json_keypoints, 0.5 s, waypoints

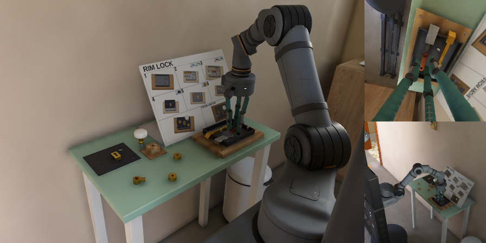R 486 -324 60, 1 0 -100, 49 87 0, 24. Base. Camera -94 402 558, 68 -56 -47, -63 -78 1
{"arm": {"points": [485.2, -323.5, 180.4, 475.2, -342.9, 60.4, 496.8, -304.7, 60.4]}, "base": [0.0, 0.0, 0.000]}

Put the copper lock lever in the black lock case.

{"arm": {"points": [483.2, -323.0, 171.9, 476.6, -338.0, 51.8, 493.3, -308.2, 52.0]}, "base": [0.0, 0.8, 0.000]}
